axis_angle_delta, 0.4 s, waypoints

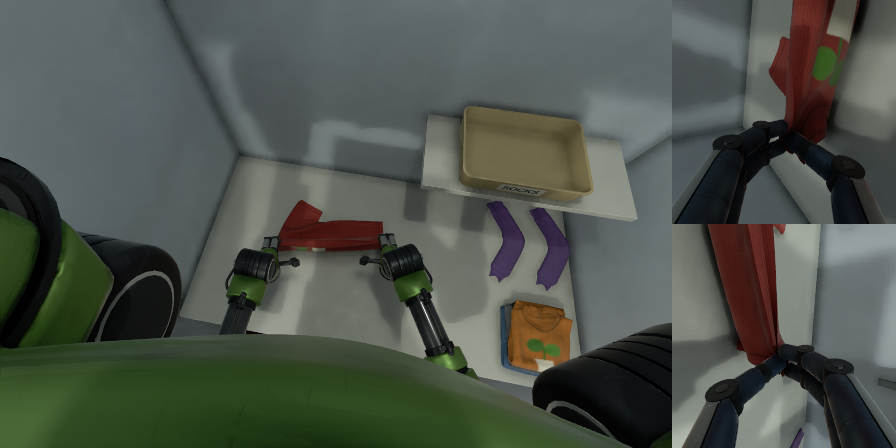R 418 -74 122, 75 16 -65, 63 14 76, 0, tips 0 -7 145, 12 3 146, -12 6 147. L 348 248 122, 74 17 -65, -63 -14 -76, 0, tips 0 8 144, 12 -4 146, -12 -3 146. Base. Camera 88 11 967, 39 7 -92, 19 -98 0

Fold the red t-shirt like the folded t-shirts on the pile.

right position: -3.5 -0.8 -3.8; rotation: 0.23 -0.96 0.16 0.6; thumb: 0.0 2.8 -1.8; index: 0.0 -2.0 -1.2; middle: 0.0 -2.5 -1.4
left position: -3.5 -0.7 -3.8; rotation: 0.15 -0.96 -0.23 0.4; thumb: 0.0 -2.7 -1.7; index: 0.0 2.2 -1.2; middle: 0.0 2.3 -1.3
base: 0.0 0.0 0.0
